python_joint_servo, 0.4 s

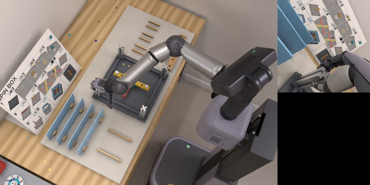R joints 103 11 55 82 -123 -56 89, 613 17 127, 13 -13 -98, 99 0 13, 18, tips 13 23 105, 20 54 105, 5 54 105, -9 36 47. Torso joints 801. Base. Camera 227 587 1608, 13 -40 -91, -90 -43 6
arm.servo_j([1.805, 0.187, 0.956, 1.428, -2.152, -0.982, 1.556])
arm.gripper.move(0.018)
arm.move_thumb(0.013, 0.023, 0.105)
arm.move_index(0.020, 0.054, 0.105)
arm.move_middle(0.005, 0.054, 0.105)
arm.move_ring(-0.009, 0.036, 0.047)
torso.move(0.801)
base.move(0.000, 0.000, 0.000)

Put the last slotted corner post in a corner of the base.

arm.servo_j([1.759, 0.247, 0.996, 1.324, -1.984, -0.858, 1.382])
arm.gripper.move(0.003)
arm.move_thumb(0.015, 0.046, 0.096)
arm.move_index(0.019, 0.042, 0.101)
arm.move_middle(0.005, 0.043, 0.100)
arm.move_ring(-0.009, 0.035, 0.048)
